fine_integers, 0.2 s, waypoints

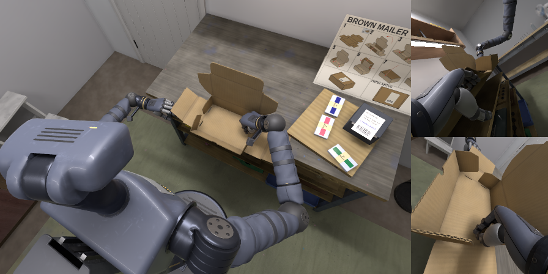R 527 -116 817, 3 0 -100, 32 95 1, 0, tips 10 40 123, 20 45 124, 4 53 125, -12 53 122, -28 53 109. L 451 245 784, 15 -72 -68, -13 66 -74, 80, tips 15 1 124, 21 -95 125, 4 -94 125, -13 -94 122, -27 -94 107. Base. Camera 94 -258 1722, 32 29 -90, 49 -86 -11
52708,-11584,81683,5101,30718,66,0,971,4031,12329,2050,4520,12384,357,5309,12455,-1233,5262,12152,-2775,5268,10876,45142,24513,78419,-2744,27840,-12210,8022,1508,102,12423,2064,-9450,12523,375,-9389,12540,-1271,-9432,12191,-2696,-9408,10734,0,0,0

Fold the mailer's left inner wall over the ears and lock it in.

52725,-11881,79472,5245,31004,-13,0,1583,5497,11833,1986,4051,12233,389,4935,12361,-1254,4983,12028,-2833,5272,10884,45311,23310,81536,-2820,28331,-11305,8011,1522,97,12403,2060,-9471,12520,378,-9548,12520,-1267,-9452,12189,-2734,-9618,10707,6,0,2
